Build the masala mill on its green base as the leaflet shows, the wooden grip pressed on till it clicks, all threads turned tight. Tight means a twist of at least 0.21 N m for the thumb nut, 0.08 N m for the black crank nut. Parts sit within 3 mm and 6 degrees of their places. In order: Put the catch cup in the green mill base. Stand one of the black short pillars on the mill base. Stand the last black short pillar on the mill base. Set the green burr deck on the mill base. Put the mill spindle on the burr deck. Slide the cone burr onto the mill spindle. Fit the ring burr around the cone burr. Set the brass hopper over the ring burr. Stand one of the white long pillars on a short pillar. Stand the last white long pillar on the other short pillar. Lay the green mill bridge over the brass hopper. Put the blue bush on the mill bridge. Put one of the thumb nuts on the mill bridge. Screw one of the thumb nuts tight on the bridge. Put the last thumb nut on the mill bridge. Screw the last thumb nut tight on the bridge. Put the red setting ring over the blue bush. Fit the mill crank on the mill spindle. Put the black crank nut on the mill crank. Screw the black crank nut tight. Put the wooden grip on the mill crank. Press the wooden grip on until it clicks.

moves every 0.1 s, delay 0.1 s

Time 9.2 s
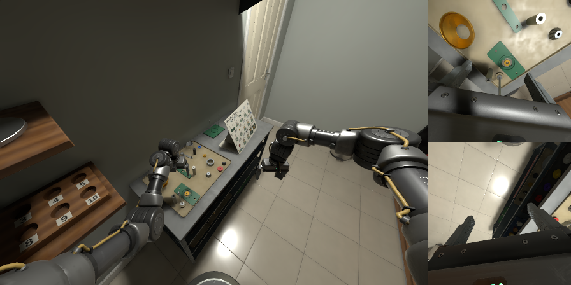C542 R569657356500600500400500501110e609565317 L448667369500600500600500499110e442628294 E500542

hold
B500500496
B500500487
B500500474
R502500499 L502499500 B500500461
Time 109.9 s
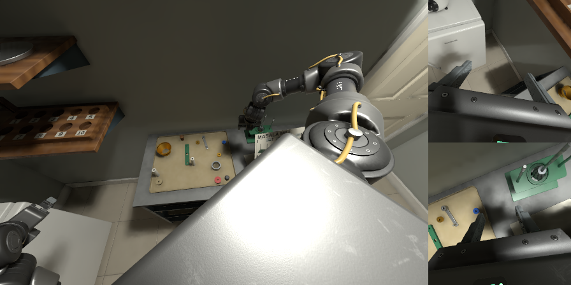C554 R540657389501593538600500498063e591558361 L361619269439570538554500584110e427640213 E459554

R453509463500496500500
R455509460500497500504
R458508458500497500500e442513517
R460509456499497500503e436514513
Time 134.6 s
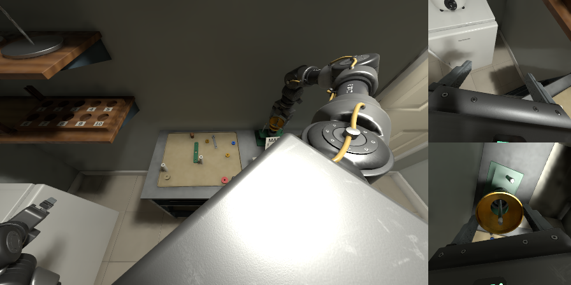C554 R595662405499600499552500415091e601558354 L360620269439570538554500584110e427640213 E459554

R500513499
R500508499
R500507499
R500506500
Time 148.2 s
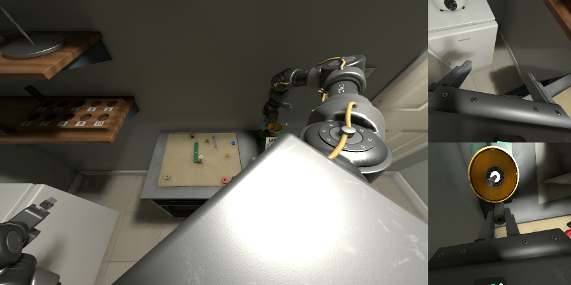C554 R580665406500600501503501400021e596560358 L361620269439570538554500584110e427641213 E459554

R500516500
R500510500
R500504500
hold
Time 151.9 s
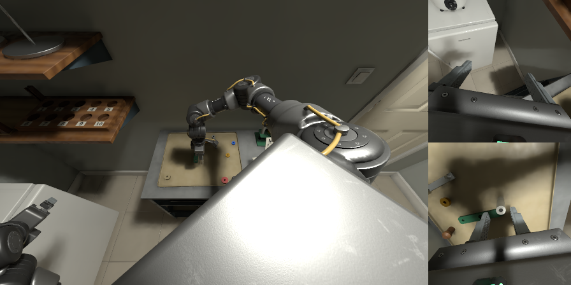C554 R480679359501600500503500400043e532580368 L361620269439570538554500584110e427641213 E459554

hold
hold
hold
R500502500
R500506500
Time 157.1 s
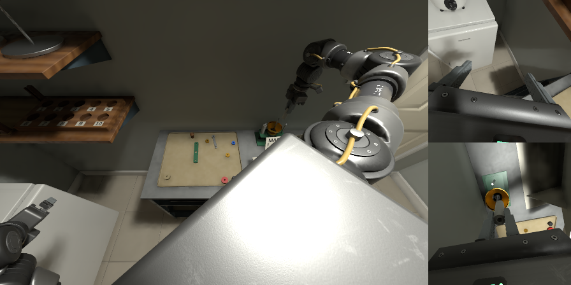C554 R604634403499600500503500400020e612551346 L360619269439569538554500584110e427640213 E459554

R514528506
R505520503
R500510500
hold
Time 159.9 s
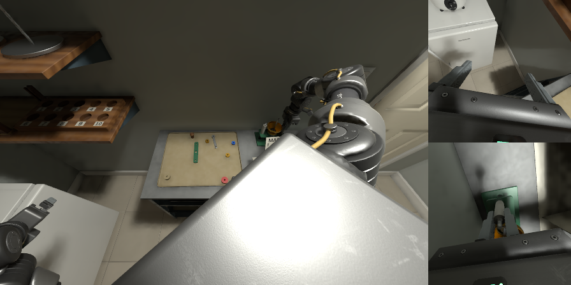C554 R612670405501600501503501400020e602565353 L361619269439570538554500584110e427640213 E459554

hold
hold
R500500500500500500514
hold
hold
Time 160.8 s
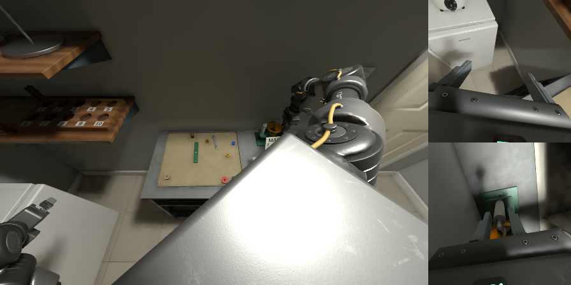C554 R612670405501600501503501400034e602564353 L360619269439570538554500584110e427640213 E459554

R498471499
R495459499500498500500
R487452497499496500500
R477451495499493501503
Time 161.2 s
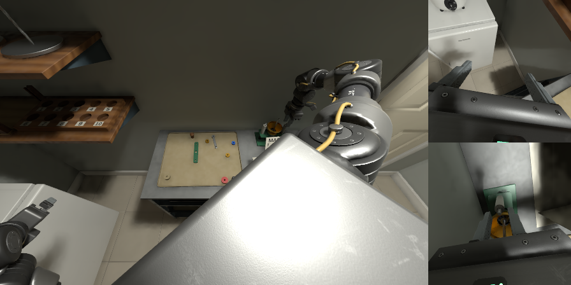C554 R609656405501600501505501400034e607557350 L360619269439569538554500584110e426640213 E459554

R464459493499490500500
R454471491500486500500
R446486490500484500500
R444497489499484500500
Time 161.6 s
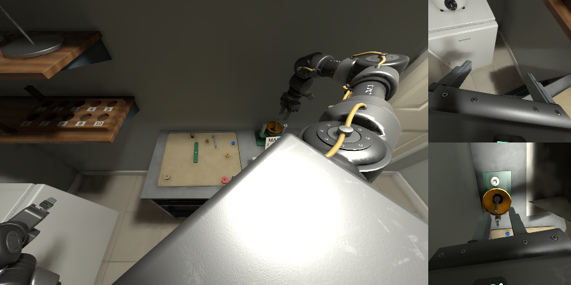C554 R593643402501600501522501402037e611552347 L360619269439570538554500584110e427640213 E459554

R442505489499483500500
R442509490499483500503
R443512490500483501500e480505518
R443514489500483501500
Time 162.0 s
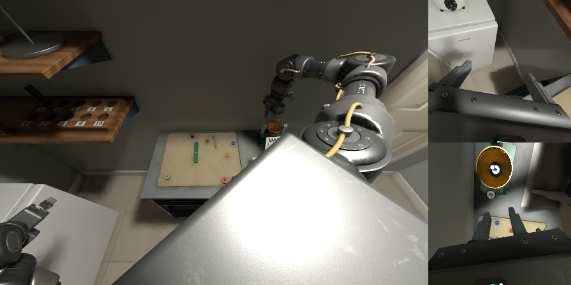C554 R570646398501600501544500410040e604555353 L360619269439570538554500584110e427640213 E459554

R445515489500483500500
R445517489499483500500
R445519490500483500500
R446521490500484500500
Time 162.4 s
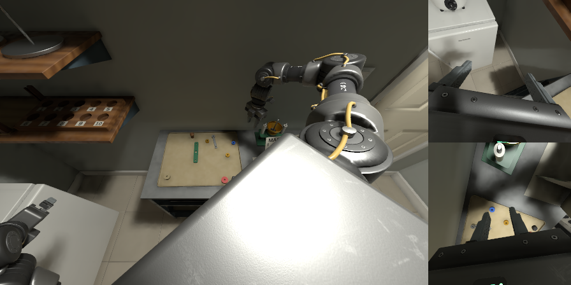C554 R548653394501600501564500423040e592559361 L360619269439570538554500584110e427640213 E459554

R447522490500484500503
R447522490500483501500
R448523490500483501500
R449524490500483500500e456514512
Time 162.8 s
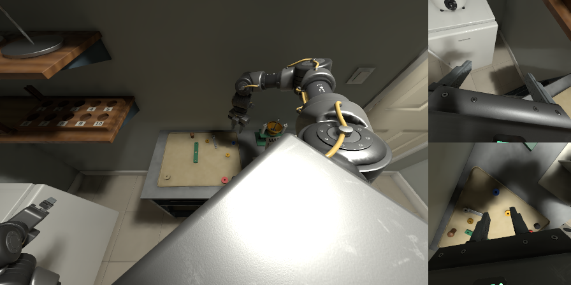C554 R528662390500600501579500439043e577565367 L361619269439570538554500584110e427640213 E459554

R448526490500483500500
R449526491500483500500
R449527490500483500500
R450527490500483500503
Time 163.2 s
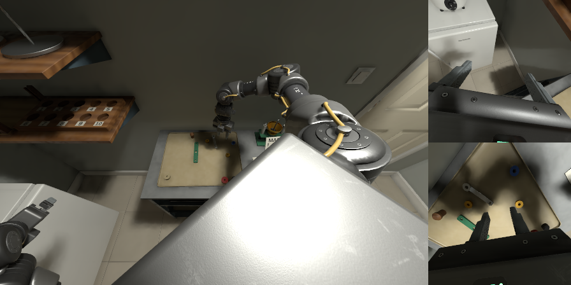C554 R507672386501600500592500460043e557572370 L361619269439570538554500584110e427640213 E459554

R450527490500484501500
R451528491500484500504
R450529491500483500500
R451529491500483500500
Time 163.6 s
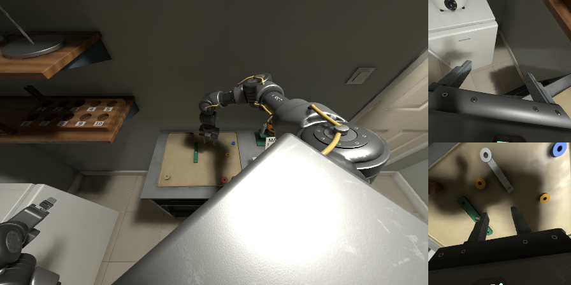C554 R487684382501600500598499482047e535580368 L360619269439570538554500584110e426640213 E459554

R454527491501485501500
R460524492501487501500
R470518494501490500500
R482511496500493500500
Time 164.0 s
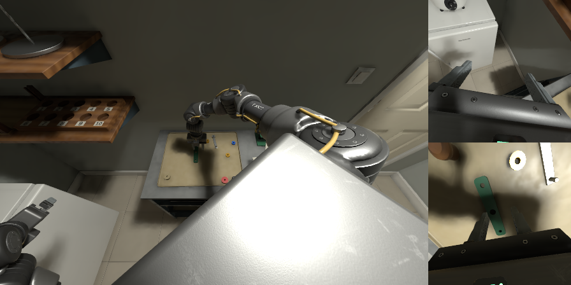C554 R472693379500600500600500500047e517587361 L361619269439570538554500584110e427640213 E459554

R491505499
hold
R500500500
hold
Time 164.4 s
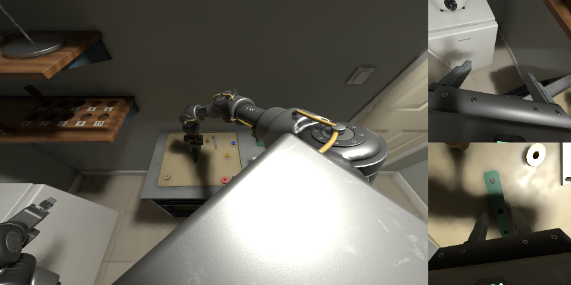C554 R469695379500600500600500503047e514588359 L360619269439570538554500584110e427640213 E459554

hold
R500502500
R500505499
R501510498
R501513498
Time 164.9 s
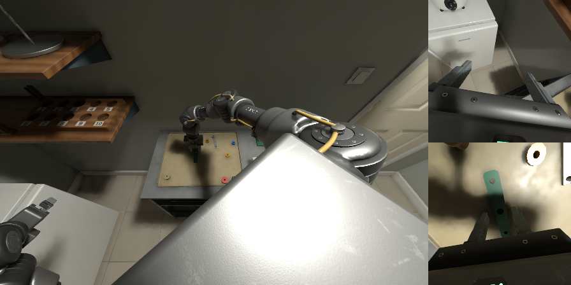C554 R469696379500600500600500503047e513590359 L361619269439570538554500584110e427640213 E459554

R501512499
R500509500
R500504500
hold
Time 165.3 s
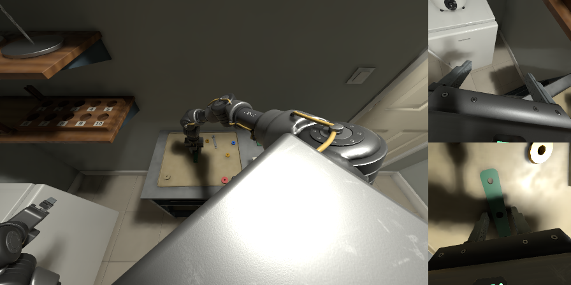C554 R469700378500600500600500503047e512592356 L361619269439570538554500584110e427640213 E459554

hold
hold
R500500500500500500469
hold
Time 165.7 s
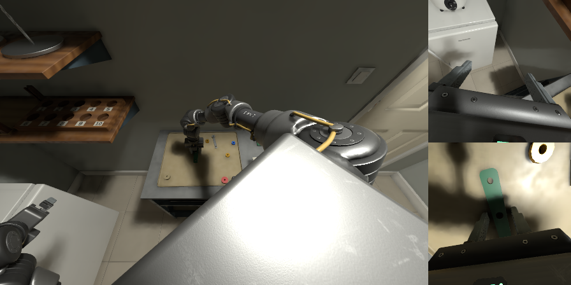C554 R469700378500600500600500503041e512592357 L360619269439570538554500584110e427640213 E459554

hold
hold
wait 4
R501494500
R502486500500501500500
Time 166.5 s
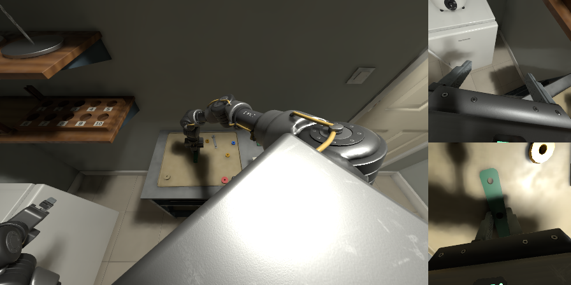C554 R469700378500600500600500503028e512592357 L361619269439570538554500584110e427640213 E459554

R510474502500504500500
R520466504500508500500e531475523
R533463507500513500500
R543466509500517500500
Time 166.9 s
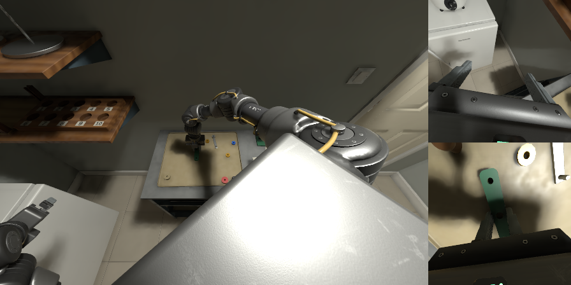C554 R474690379500600501600500496028e524583365 L361619269439570538554500584110e427640213 E459554

R548468510500519500500
R548469510499519500500
R547469511499518500500
R547469510500518500500
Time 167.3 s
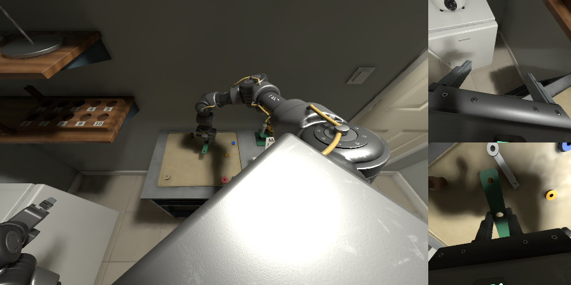C554 R495676384500600500595500468028e545576370 L360619269439570538554500584110e427640213 E459554

R548469510500519500500
R549470510500519500500
R550471511499519500500
R550473510500519500500
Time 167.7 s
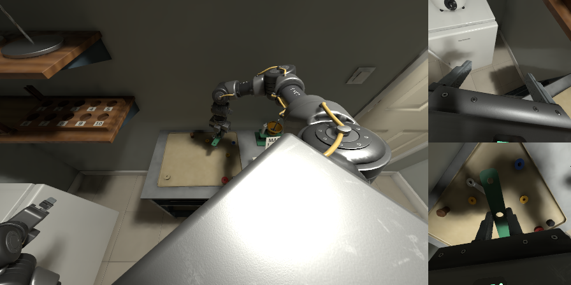C554 R512666387500600501585501447028e566568369 L360619269439570538554500584110e427640213 E459554

R550475510500519499500
R551476510500519499500e541482489
R552477511500519500500e539481488
R553479511500519500500
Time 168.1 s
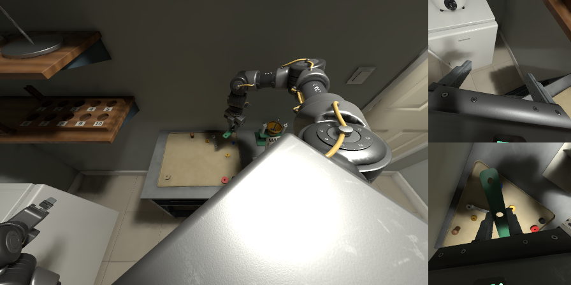C554 R532656392500600500568500427028e583561365 L360620269439570538554500584110e427640213 E459554

R553482511500519500500
R554482512500519500500
R555485512500519500500
R555487512500519500500
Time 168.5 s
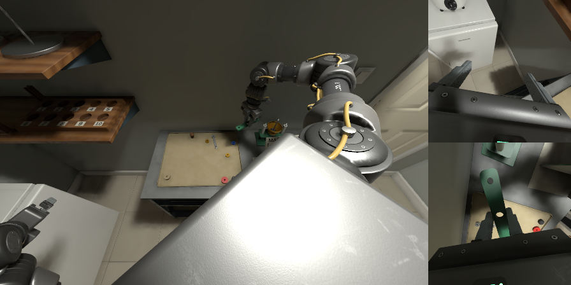C554 R553649396500600500547500412028e596557358 L360619269439570538554500584110e427640213 E459554

R555488511500519499500
R555489511500519499500
R556490511500519500500
R555491512500518500500
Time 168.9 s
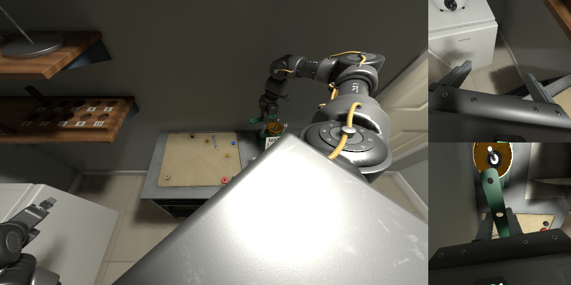C554 R578645401500600500519500402028e605554352 L360619269439570538554500584110e427640213 E459554

R550493511500517500500
R542498509500514499500
R527506505500509499500
R512510503501504499500
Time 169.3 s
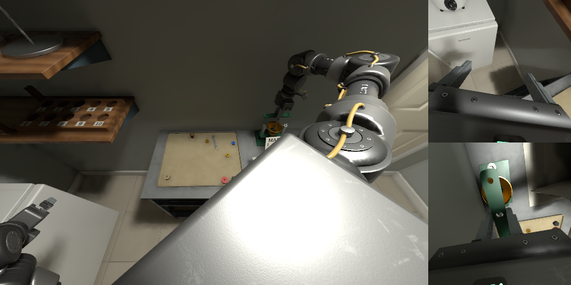C554 R594644405500600500501500400028e607554350 L360619269439569538554500584110e426640213 E459554

R502508501
hold
R499500499500500500500
hold
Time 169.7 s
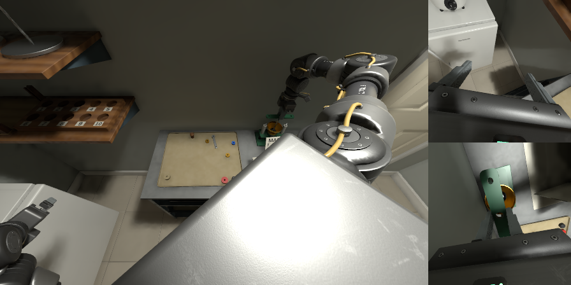C554 R596646405501600500499500400028e607554350 L361619269439570538554500584110e427640213 E459554

R500499499
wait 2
R499498499
hold
R500498499
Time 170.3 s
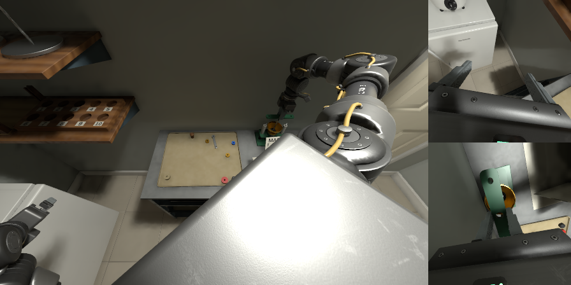C554 R596646405501600500499500400028e607554350 L360619269439570538554500584110e427640213 E459554

hold
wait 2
R500502500
R500505500
R500511499499500500500
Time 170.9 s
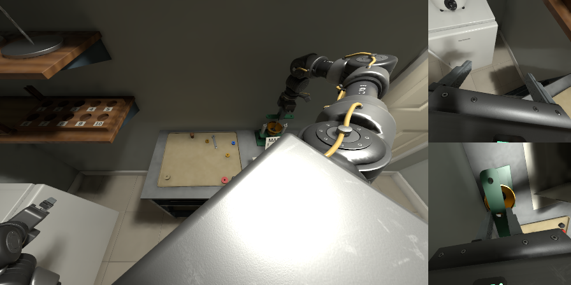C554 R596647405500600500499500400028e607555350 L360619269439570538554500584110e427640213 E459554

R500516499
R500519500
R499519500
R500515500
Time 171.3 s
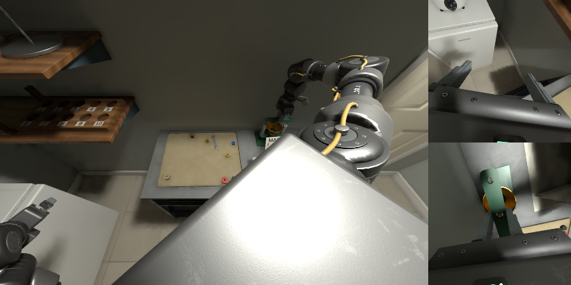C554 R596654405500600499499499400028e605557352 L360619269439570538554500584110e427640213 E459554

R500510499
hold
hold
hold
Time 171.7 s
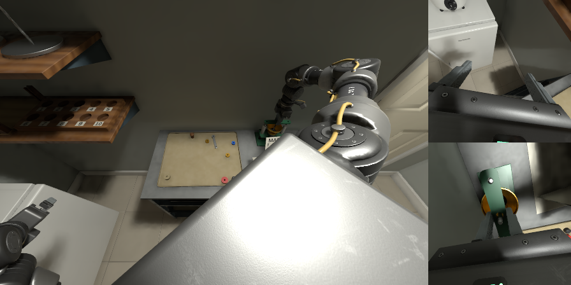C554 R596658405500600499499499400028e604558353 L360619269439570538554500584110e427640213 E459554

R499501500
R499504500
R500507500
R500508500
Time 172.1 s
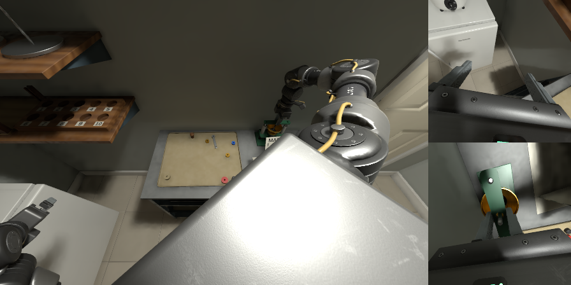C554 R596659405500600499499499400028e603559353 L360619269439570538554500584110e427640213 E459554

R500508500
R500507500
R500506499
R500505499
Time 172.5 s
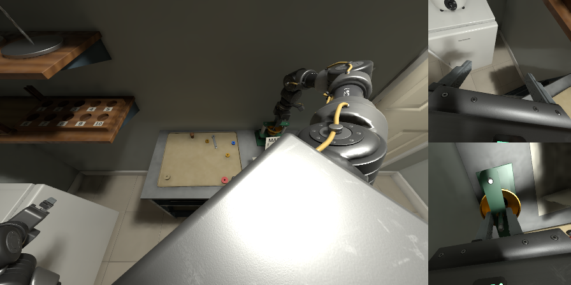C554 R596662405500600499499499400028e602561354 L360619269439570538554500584110e427640213 E459554

R500506499
R500507499
R500508499
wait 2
R499505499
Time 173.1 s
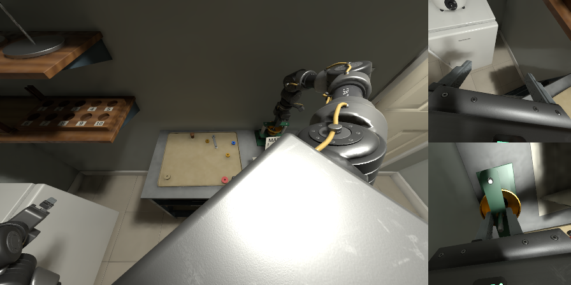C553 R596662406500600500498500400028e602561354 L361620269439570538554500584110e427641214 E459554

R500502499
R500499500
R500492500
hold
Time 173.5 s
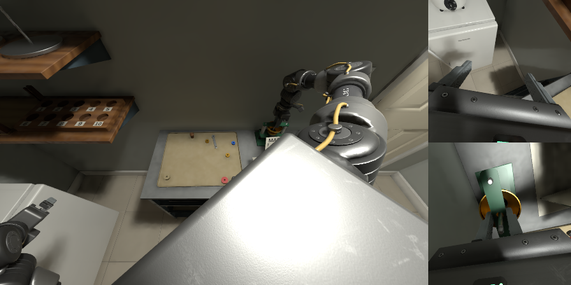C554 R595663405500600499499499400028e602560353 L360619269439570538554501584110e426640212 E459554

hold
hold
hold
hold
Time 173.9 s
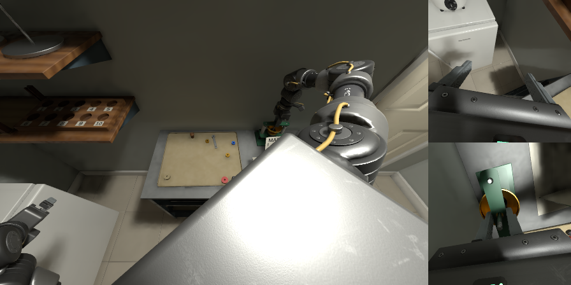C554 R596662405500600499499499400028e603560353 L360619269439570538554500584110e427640213 E459554

hold
R499500499
R499501499
R500503500
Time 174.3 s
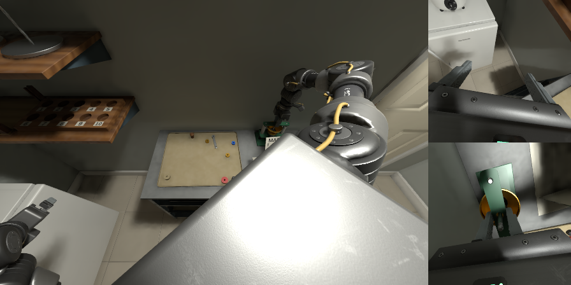C554 R595662405500600499499499400028e602561354 L360619269439570538554500584110e427640213 E459554

R500504500
R500505500
R500504500
hold
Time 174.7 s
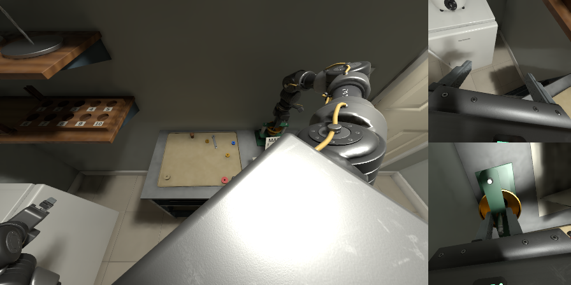C554 R596664405500600499499499400028e601562354 L360619269439570538554500584110e426640213 E459554

hold
hold
hold
R500500500500500500513
hold
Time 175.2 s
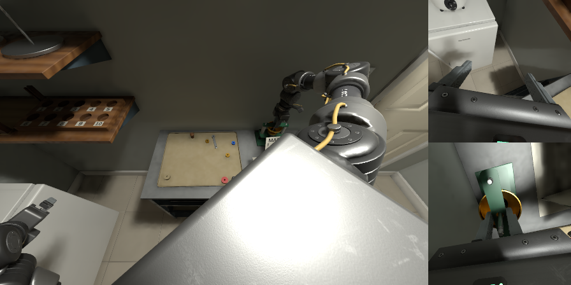C554 R596664405500600499499499400030e601562354 L360619269439570538554500584110e427640213 E459554

hold
hold
R499497499
R499491499
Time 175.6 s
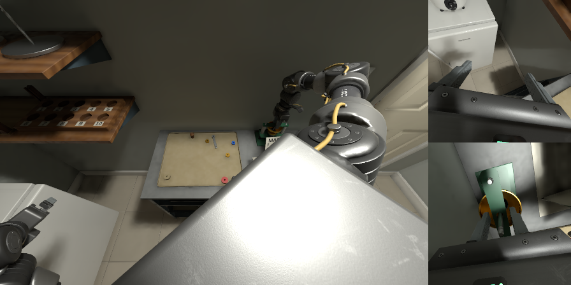C554 R596664405500600499499499400041e602562354 L360619269439570538554500584110e427640213 E459554

R493484499
R482477497
R467477494
R456483493e497492503
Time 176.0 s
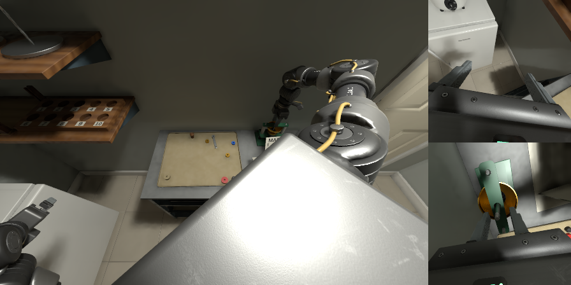C554 R589657404500600500498500400041e604558353 L360619269439569538554500584110e426640213 E459554

R448492492500500500503
R446498492
R446505491
R447511491
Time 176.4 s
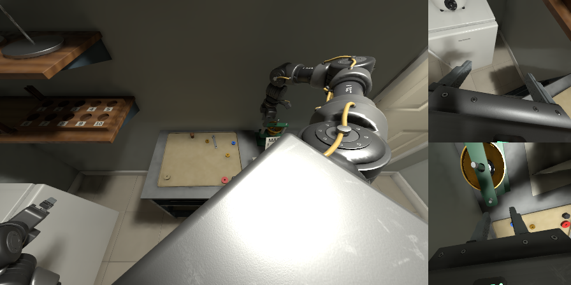C554 R568655401500600500498500400041e599558356 L361620269439570538554500584110e427640213 E459554

R449519491500500501504
R451525492
R453530492
R456532493e467517513
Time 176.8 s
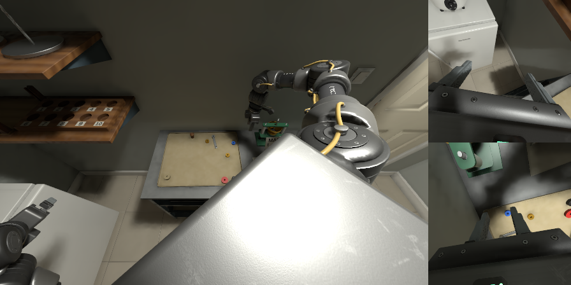C554 R549664398500600500498500400045e588565362 L360620269439570538554500584110e427640213 E459554

R460537493
R465541494
R474544495
R483544497
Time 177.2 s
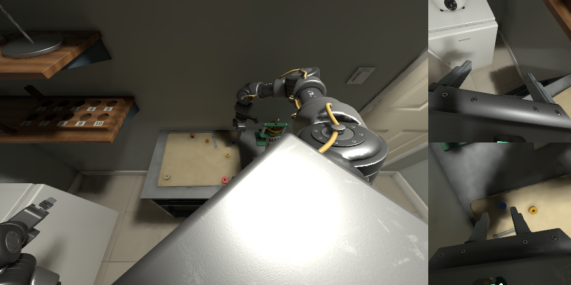C554 R535680396500600500498500400045e574574366 L361619269439570538554500584110e427640213 E459554

R492537498
R497526499
R500514500
R500506500
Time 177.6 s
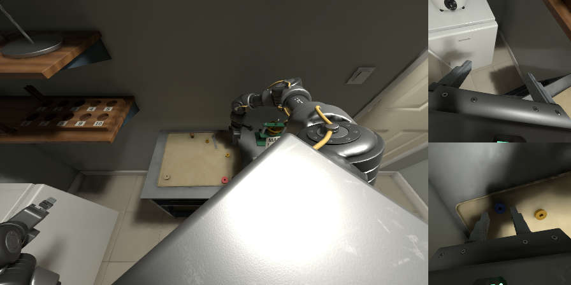C554 R532691395500600500498500400045e568581365 L360619269439570538554500584110e427640213 E459554

hold
hold
R500502500
R500506499
R500511499
